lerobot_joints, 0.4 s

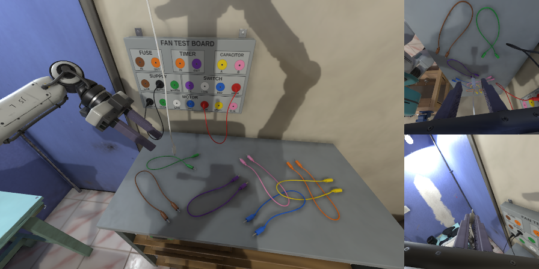R joints 120 18 -69 73 -70 53 37, 524 117 602, 41 86 -30, 67 -51 -54, 11. L joints 74 48 -61 82 -62 87 122, 496 150 194, -12 -70 -71, 99 -9 -8, 49. Torso joints 305. Base. Head 0 40. Camera 155 0 504, 77 0 -64, 0 -100 0
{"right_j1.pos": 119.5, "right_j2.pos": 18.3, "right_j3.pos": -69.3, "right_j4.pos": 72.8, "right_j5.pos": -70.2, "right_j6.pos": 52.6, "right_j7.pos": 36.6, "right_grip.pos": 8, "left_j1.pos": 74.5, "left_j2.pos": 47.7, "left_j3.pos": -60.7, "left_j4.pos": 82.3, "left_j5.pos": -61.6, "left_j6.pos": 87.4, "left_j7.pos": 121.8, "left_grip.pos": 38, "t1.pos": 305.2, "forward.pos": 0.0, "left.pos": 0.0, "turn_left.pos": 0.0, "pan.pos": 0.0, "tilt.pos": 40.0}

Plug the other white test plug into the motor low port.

{"right_j1.pos": 119.2, "right_j2.pos": 18.3, "right_j3.pos": -68.9, "right_j4.pos": 72.6, "right_j5.pos": -69.7, "right_j6.pos": 52.8, "right_j7.pos": 35.8, "right_grip.pos": 0, "left_j1.pos": 74.2, "left_j2.pos": 46.1, "left_j3.pos": -61.3, "left_j4.pos": 82.9, "left_j5.pos": -62.2, "left_j6.pos": 85.9, "left_j7.pos": 123.6, "left_grip.pos": 38, "t1.pos": 305.2, "forward.pos": 0.2, "left.pos": 0.1, "turn_left.pos": 0.0, "pan.pos": 0.0, "tilt.pos": 40.0}
